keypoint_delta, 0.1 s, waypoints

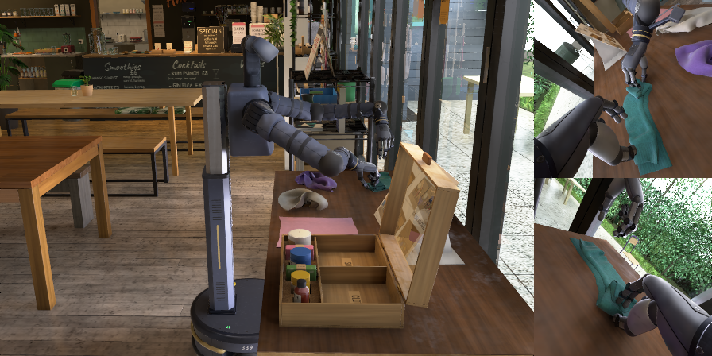R 436 720 2196, 29 95 12, 88 -31 36, 17, tips 15 30 124, 24 62 126, 6 63 125, -10 40 66, -21 39 59. L 512 631 2370, 0 100 0, -4 0 100, 50, tips 15 -14 125, 24 -79 125, 6 -80 126, -10 -40 66, -21 -39 60. Base. Camera 743, 0 30 95, 100 2 0

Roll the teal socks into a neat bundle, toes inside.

R504500502514494506485504494t500506500i500491500m500494500r500501500l501501500 L500500500500500495500500504t500500500i500500500m500500500r500500500l500500500 B500500500
